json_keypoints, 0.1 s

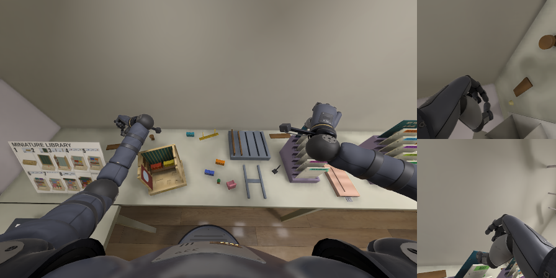R 527 -399 350, 61 -36 -71, 61 -36 71, 28, tips 15 17 124, 15 77 125, 7 43 75, -10 40 66, -21 39 59. L 604 464 169, -29 77 -56, -92 -39 -6, 0, tips 18 -36 107, 19 -52 108, 6 -43 74, -10 -40 66, -21 -39 60. Base. Head 0 52. Camera 125 -1 723, 62 0 -79, 0 -100 0
{"right": {"points": [453.6, -355.9, 435.0, 512.5, -390.1, 333.2, 541.8, -407.3, 367.4], "thumb": [15.3, 16.8, 124.3], "index": [14.9, 76.7, 125.4], "middle": [6.6, 43.3, 74.6], "ring": [-9.6, 40.3, 65.9], "little": [-21.4, 39.0, 59.3]}, "left": {"points": [639.3, 371.5, 236.2, 595.1, 460.4, 168.0, 613.5, 468.3, 169.3], "thumb": [17.6, -36.0, 106.9], "index": [19.0, -52.1, 108.0], "middle": [6.2, -43.5, 74.1], "ring": [-9.5, -40.2, 66.0], "little": [-21.3, -39.1, 59.6]}, "base": [0.0, 0.0, 0.000], "head": [0.001, 0.908]}

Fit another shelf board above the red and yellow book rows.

{"right": {"points": [453.4, -355.4, 435.2, 512.3, -389.6, 333.4, 541.7, -406.9, 367.7], "thumb": [15.3, 16.6, 124.3], "index": [14.9, 77.1, 125.4], "middle": [6.6, 43.7, 74.1], "ring": [-9.6, 40.2, 65.6], "little": [-21.2, 39.1, 59.3]}, "left": {"points": [639.1, 380.7, 226.0, 588.5, 464.9, 154.3, 625.1, 479.5, 156.6], "thumb": [17.0, -20.2, 108.3], "index": [16.5, -73.9, 107.9], "middle": [6.1, -43.9, 74.5], "ring": [-9.5, -40.2, 66.1], "little": [-21.1, -39.5, 59.3]}}
